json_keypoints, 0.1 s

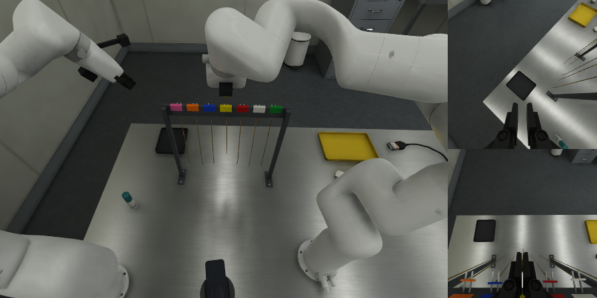R 463 -79 398, 52 -7 -85, -15 -99 -1, 2. L 566 231 378, 28 -44 -85, -85 -53 0, 13. Camera -85 -9 802, 62 -7 -78, -11 -99 0
{"right": {"points": [400.8, -69.7, 500.3, 464.7, -67.9, 398.2, 461.5, -89.2, 398.1]}, "left": {"points": [532.2, 283.9, 480.0, 551.8, 221.9, 377.8, 579.7, 239.4, 377.9]}}

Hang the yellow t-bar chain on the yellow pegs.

{"right": {"points": [387.0, -67.2, 492.3, 450.8, -65.9, 390.2, 447.8, -86.0, 390.1]}, "left": {"points": [532.2, 283.8, 480.0, 551.8, 221.7, 377.8, 579.8, 239.2, 377.9]}}
